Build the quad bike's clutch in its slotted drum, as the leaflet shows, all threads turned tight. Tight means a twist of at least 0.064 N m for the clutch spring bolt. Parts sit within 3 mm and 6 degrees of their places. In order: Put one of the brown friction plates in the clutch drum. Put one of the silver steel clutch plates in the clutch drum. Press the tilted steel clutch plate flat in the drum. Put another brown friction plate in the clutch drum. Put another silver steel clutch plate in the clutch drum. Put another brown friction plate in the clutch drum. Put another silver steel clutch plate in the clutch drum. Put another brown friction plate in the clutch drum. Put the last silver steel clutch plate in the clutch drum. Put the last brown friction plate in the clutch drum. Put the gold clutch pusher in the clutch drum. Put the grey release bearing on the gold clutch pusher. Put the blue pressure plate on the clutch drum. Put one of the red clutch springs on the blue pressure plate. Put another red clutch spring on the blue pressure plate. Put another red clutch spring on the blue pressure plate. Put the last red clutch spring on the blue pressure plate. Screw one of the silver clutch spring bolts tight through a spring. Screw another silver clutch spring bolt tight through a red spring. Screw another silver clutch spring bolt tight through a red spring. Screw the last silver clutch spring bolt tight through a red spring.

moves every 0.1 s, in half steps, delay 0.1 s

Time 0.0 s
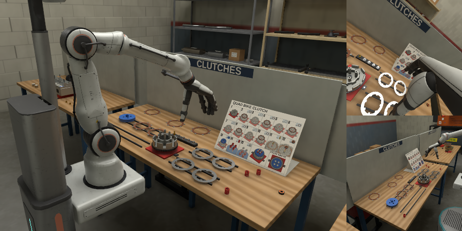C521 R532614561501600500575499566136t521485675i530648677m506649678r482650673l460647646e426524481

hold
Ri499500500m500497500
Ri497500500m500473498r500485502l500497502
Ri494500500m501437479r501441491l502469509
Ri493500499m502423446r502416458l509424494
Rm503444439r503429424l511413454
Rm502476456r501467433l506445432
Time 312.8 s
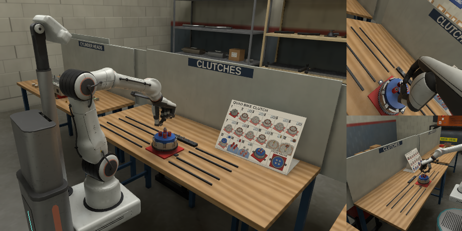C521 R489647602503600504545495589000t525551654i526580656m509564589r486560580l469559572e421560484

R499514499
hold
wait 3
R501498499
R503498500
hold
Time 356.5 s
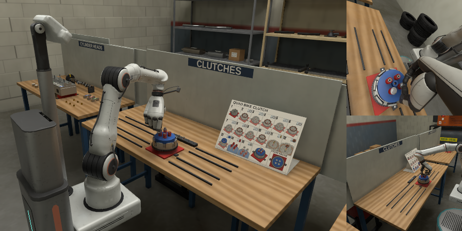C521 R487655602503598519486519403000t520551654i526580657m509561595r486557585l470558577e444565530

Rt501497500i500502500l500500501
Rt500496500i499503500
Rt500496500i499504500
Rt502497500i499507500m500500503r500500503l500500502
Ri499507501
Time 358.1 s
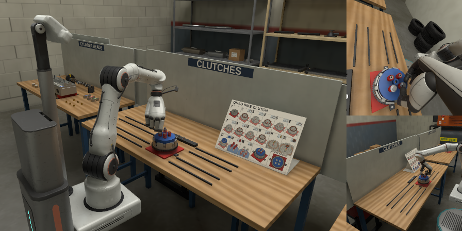C521 R487655603497598519512519403008t524546655i525588657m509562605r486557594l470556584e442564528

R504484496494388494500
R503484497489388486500
R503484500487388479500
R501482499492388474500
R508478506497414480500
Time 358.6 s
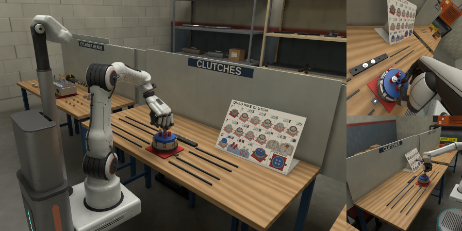C521 R488652601492600503593508463008t524546655i525588657m509562605r486557594l470556584e434559510

R521470516500446492500
R546470533503448497500
R566478547503438500500
R572490553503434500500
R566506547504438499500
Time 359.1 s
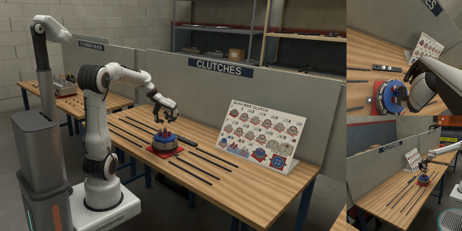C521 R497645608500600499596500529008t524546655i525588657m509562605r486557594l470556584e431558500

R559516540507444499500
R552526536507452499500
R546534530507460499500
R541540527506464497500
R541542527506464497500
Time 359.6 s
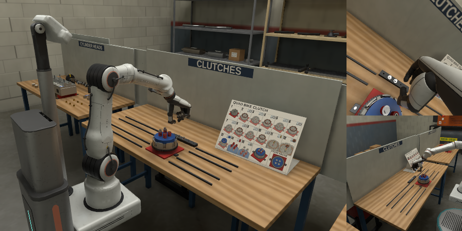C521 R512651620501600500569500572008t524546655i525588657m509562605r486557594l470556584e438559509

R539550526506464500500
R539554526506466500500
R538558524506466500500
R531560520506472500500
R518562510504484501500
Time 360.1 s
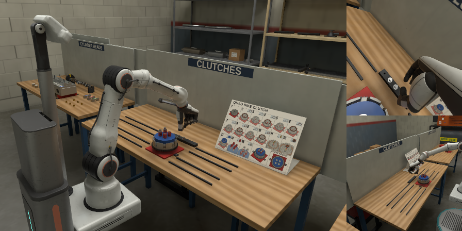C521 R523665628502600501541498591008t524546655i525588657m509562605r486557594l470556584e450564521

R506548503503494500500
R501522499
hold
hold
hold
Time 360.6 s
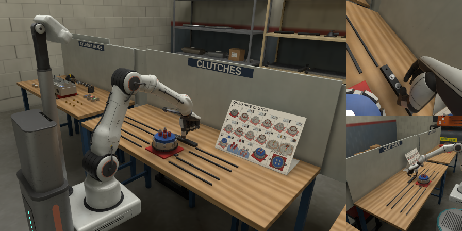C521 R526675629501600503534497594008t524546655i525588657m509562605r486557594l470556584e456567526

R491510503
R484520507
R486526506
R493520501
R499510499
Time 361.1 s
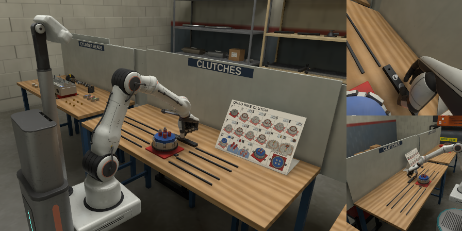C521 R524679631501600503534497594008t524546655i525588657m509562605r486557594l470556584e456567527

Rt500503500i500497500
Rt501505500i501494500
Rt500505500
Rt500504500i501494500
Rt500499500i501494500
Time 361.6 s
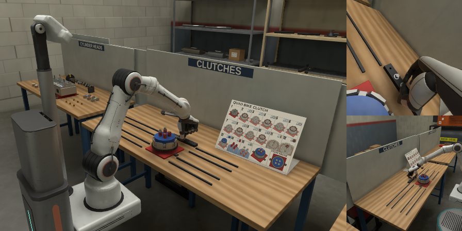C521 R524681631501600503534497594003t525549655i525584657m509562605r486557594l470556584e456567528

R500500497t500499499i500499499
Rt500502498i500497498m500500499r500500498l501500499
Rt501507496i501496496m500499495r500500496l501501496
Rt501508496i501493496r500500496
R499500499t501507497m500500495r500500496l501501496
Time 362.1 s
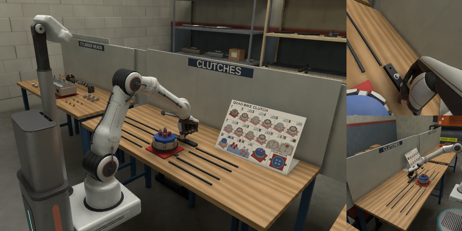C521 R524681631501600503534497594000t524550654i526580656m509562604r486557592l470556583e457567528

R499502499t501508498i501493497m500500495r500500496l501501497
Rr500500496l501501497
Rm500500496r500501496l500501497
Rm500500496r500501496l500501497
hold
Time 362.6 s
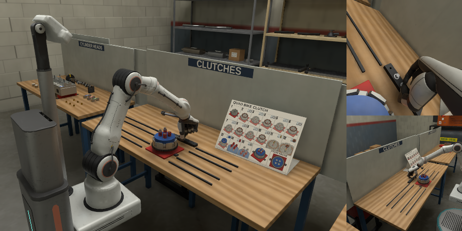C521 R524681631501600503534496594000t525551654i526580656m509562596r486557586l470558577e457568528

R497500497m500500496r500501496l500501497
R497486497
R496470493m500501497r500501497l500501497
R490446484500502500500m500502498r499502498
R482428473
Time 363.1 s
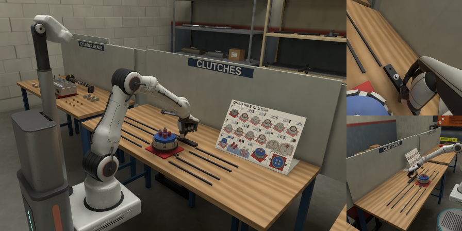C521 R523678630501600503534497594000t525551654i526580656m509562591r486558581l469559573e455567526

R472406463500504500500
R468392456500506500500r500502499
R462386450499506501500
R459392445499506501500
R450406432497506500500
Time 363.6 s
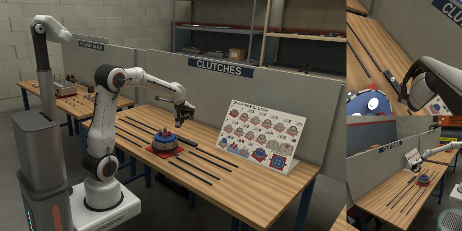C521 R516653620502600504538495592000t525551654i526580656m509564589r486561579l469560572e441560511

R440430422497508500500
R445490430497508503500
R461546446497506503500
R479568470
R494556489
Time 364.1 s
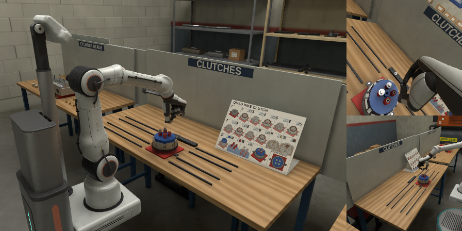C521 R502644603502600504545495589000t525551654i526580656m509564589r486561579l469560572e425558492

R500534497
hold
hold
hold
R500508500
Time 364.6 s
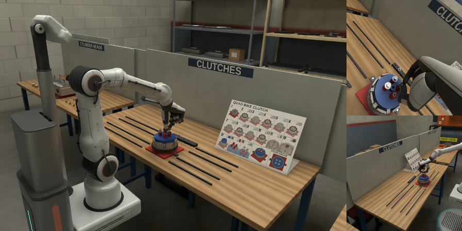C521 R501652602502600503545496589000t525551654i526580656m509564589r486561579l469560572e426558493

R501516501
R503512500
R501504499
hold
hold
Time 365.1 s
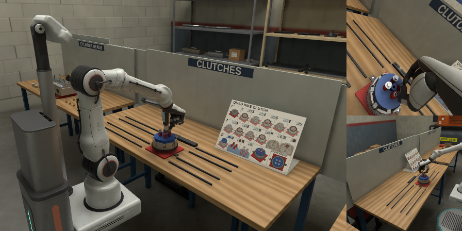C521 R502654602501600503545497589000t525551654i526580656m509564589r486561579l469560572e427558494

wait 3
R500500500
hold
hold
R499504499t501512495i502488494m500500501r500500501l500500501
R500506497t502517492i503484491
Rr499500500
R500506497500502500500t502518491i504482490m500500499
R500506497499516501500
R500506497497528500500
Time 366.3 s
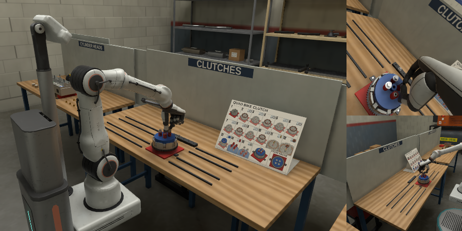C521 R502654602502600504545496589000t524552654i526580656m509564590r485561580l468560573e427558494

R499506496499534499500
R499506496499534499500
R499506499499534499500
R500504497500536500500
R500504497499540501500
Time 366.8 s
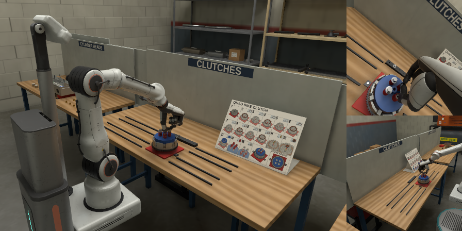C521 R502654602502600502570497571000t524551654i526580656m509564589r485561580l468560573e426558492

R500504497494552506500
R501504499493564510500
R501504499493576513500
R501502499494586520500
R501502499496598524500
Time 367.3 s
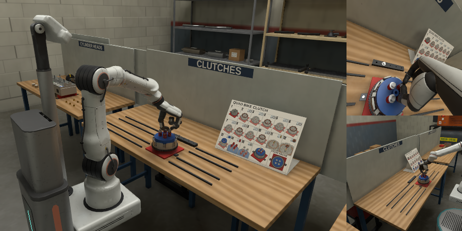C521 R501655602495600500597504526000t525551655i526579656m509564589r485561580l468560573e431558499

R501502499500602520500
R500502500501604513500
R499502501500606506500
R497502503497606503500
R497502503499606501500
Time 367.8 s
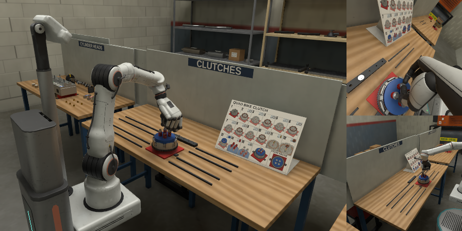C521 R500655602486598514575519436000t524551655i526579656m509564589r485561580l468560573e440561519

R499502504499606501500
R499502507499606501500
R501500507500604503500
R501500507501604501500
R503500509501604501500
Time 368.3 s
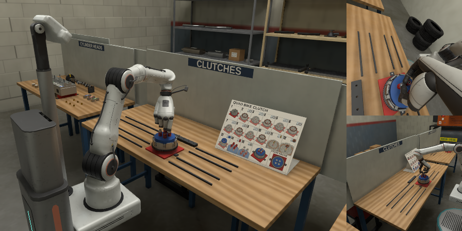C521 R500655602504598519486519403000t524552655i526580657m509564589r485561580l468560573e449568533

R504500507501604501500
R506500506501592501500
R506500506501560501500
R506500503503528500500t501511494i502489494
Rt499502499i500498499
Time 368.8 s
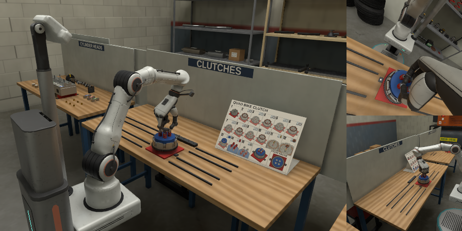C521 R500655603516598509419519444000t525552655i526580657m509564589r485561580l468560573e456571535

Rt499499500i500501500
Rt499498500i500501500
Rt500496500i500502500
Rt500496500i500502500
Rt500494500i499505500m500499505r500498503l501498503
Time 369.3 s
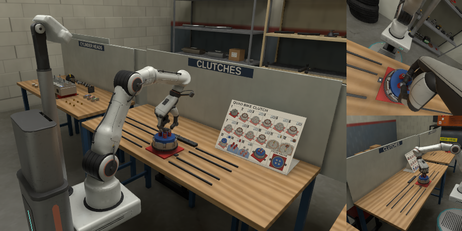C521 R501655603517598509415519450001t524551655i526583657m509564589r485561580l468560573e456570535

Rt500496500i499505499m500499508r501496505l500498504
Ri499505499m500499508r501495506l501497508
Rm499500509r500499508l501499505
Ri500499500m499500508r500500507l501500504
Rm500498505l501500502
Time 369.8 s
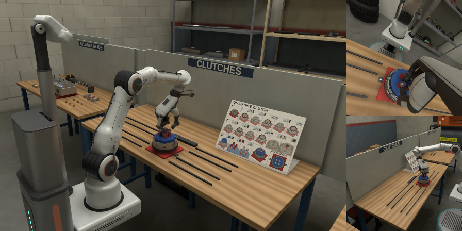C521 R501655603517598510415519450009t524545655i525590656m509562598r486556587l469556580e457571535

Rm500500503r500500503l500500502
Rm500500502r500500502l500500502
Ri500499500r500500502l500500502
hold
Rl501499501
R499498496l501499501
hold
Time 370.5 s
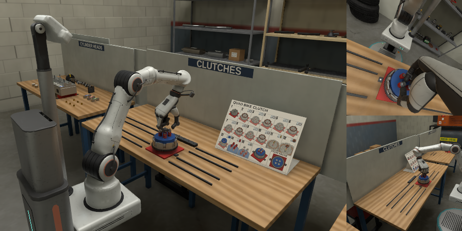C521 R501655603517598510415520450008t524545655i525588656m509561605r486557594l469556584e456571535

hold
hold
R499496496501458501500t500501500
R499494493501416501500t500501500
R497494491500396500500t500503499i500497499r500500499
R499496493499390499500t501506497i501493497m500500496r500500496l500501497
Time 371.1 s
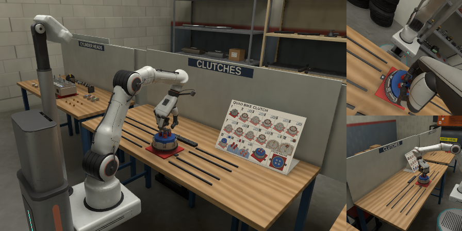C521 R501654603512598515435520427007t524546655i525588656m509561605r486557594l470555584e455570535

R500498494499386499500t500499500i500499500m500501501r499500500l501500500
R503498494497386500500t500498501r500500501l500500501
R504498496499384499500
R504498496499386499500m500500501l500500501
R504496496499386499500
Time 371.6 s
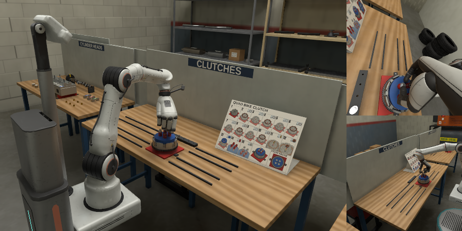C521 R500654602493598518533520408006t524547654i525587656m509562605r486557594l469556584e445565528

R504496499501386499500
R501498499500386494500
R500500500499390484500t500502500i500499500
R497498500502394479500t500505500i501495500
R496498499506404475500t500505500
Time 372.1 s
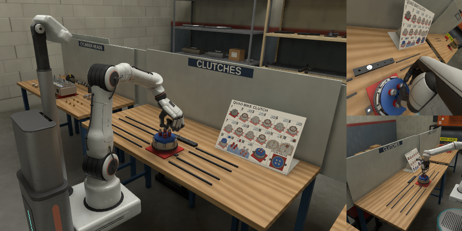C521 R501655602485599501598515486006t524547655i525587656m509562605r486557594l470556585e435559510

R497500497509420475500t500499500i501495500
R497500497509448483500i500495500
R500498497507474493500i500495500
R500498497504494499500t500502499i500498499
R500500497500520506500t501510496i502493495m500500497r500501497l501500497
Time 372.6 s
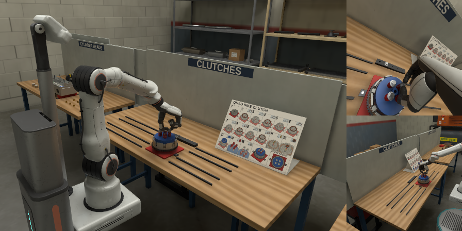C521 R501655602502600500588498547002t524547655i526581657m509562605r486557594l470556585e428558494

R501500499496556516500t502516493i503487491m500499495r500500496l501501496
R501498499494582523500t502516492i503484490r500500496
R501498499496598524500t502517493i503484491m500500495r500500496l501501496
R501498499500606523500m500500495r500500496
R499500499503612514500i502484491r500500496l501501497
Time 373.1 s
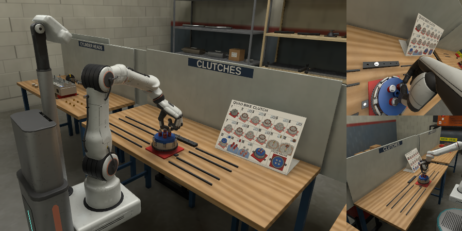C521 R501655601487599502599513493000t524551654i527579656m509561600r486557589l470557580e434559506

R497500500500614506500t503518491m500500496r500501496l500501497
R496500501499614501500t504518490m500500496r499501496l500501497
R494502500499614501500
R496502501499612501500m500501496r499501496l500501497
R496500504497612503500
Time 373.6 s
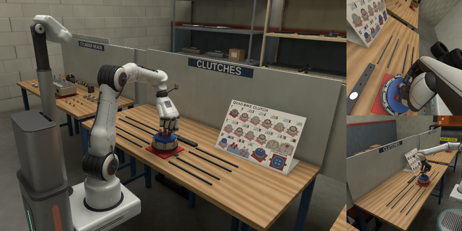C521 R500654602493598519541520411000t523551655i526578656m509561593r486558583l470558575e443564526

R497500506499614501500
R500502506501610501500i503485492m500502498r500502499l500501499
R501500504501608501500
R501500504501604501500
R503500503501578501500r500502499
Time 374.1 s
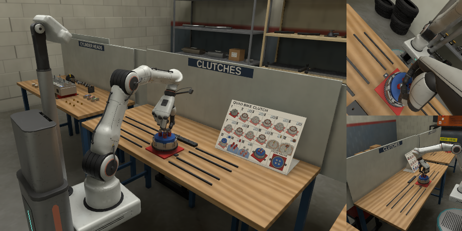C521 R500655602513598515442519421000t523551655i526579656m509564589r486560580l469560573e453570535

R503500503503544503500t504517491i503486493
Rt502508496i501494497r500500499
R504500499503498500500t500499500i499500500r500499500
R503498497503464500500i499501500
R504496496501424501500t500497500i500502500
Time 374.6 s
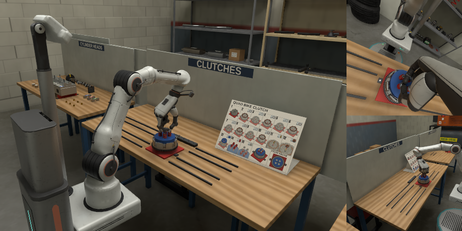C521 R500655603517598510417519448000t524551655i526580656m509564589r486560579l469560572e456570535

R503496494500400500500t500496500i500502500
R503498494500390500500t500495500i500503499
R503498494500384500500i499505500m500498507r500500505l501497504
R504498496499382499500m500497510r500498505l500498504
R504498496499382499500m500498512r500498510l500498506
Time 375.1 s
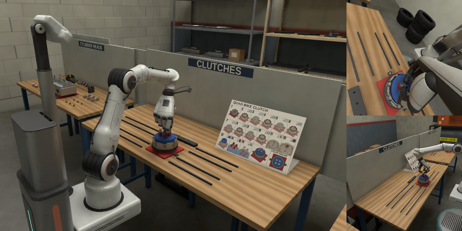C521 R500654602501598520490520403006t524546655i526584656m509563590r486560581l469559573e449567533

R504498496499382499500t501500500m500500509l500499503
R504498496500384497500m500500503r500499506l502497505
R503496497501382499500m499500503l502498504
R501496499500382494500t500501500m499500503r500500503l501499504
R500498500497384483500
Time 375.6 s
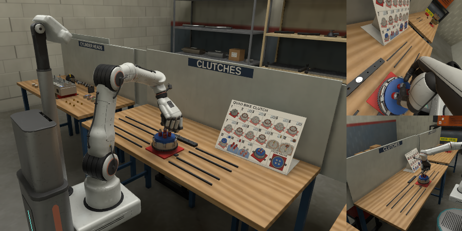C521 R501655602484598512576519439007t524546655i525587656m509561602r486557591l470555581e439561517

R497500500500390475500t500505500i501495501m500501502l500500502
R496500499506402475500i501495500
R497500497510410476500t500504500i501495500
R500498497510436482500t500498500i500494500
R500498497507464493500i500495500
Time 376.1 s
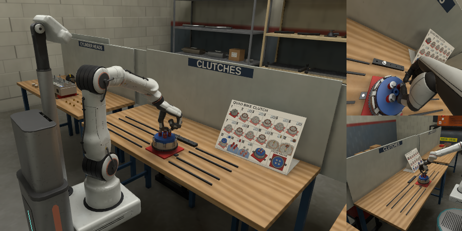C521 R501655602499600499591501542001t525550655i526583657m509562606r486558593l470555584e429558496

R501498499504484499500t500499499i500499499
Rt500507497i501494496m500500498r500500499l500501499
Rt501514494i502488493m500499495r500500496l501501497
Rt502518492i503483490l501501496
R499498499500504500500m500500495r500500496l501501496
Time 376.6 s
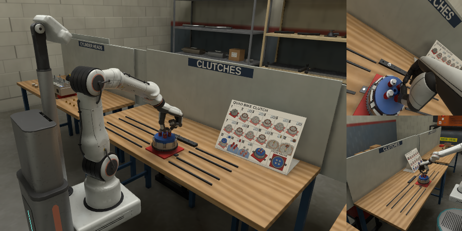C521 R502655602503600502582497556000t524551654i526580656m509562603r486558592l470556583e427558492

R499498499497524506500t503517492i504483491m500500495r499500496l501501496
R501498499496548510500t503517492r499500496
R500498500496560513500m500500496r500501496l500501497
R500500500494564514500t504518491m500500496r500501496l500501497
R503500500496580521500
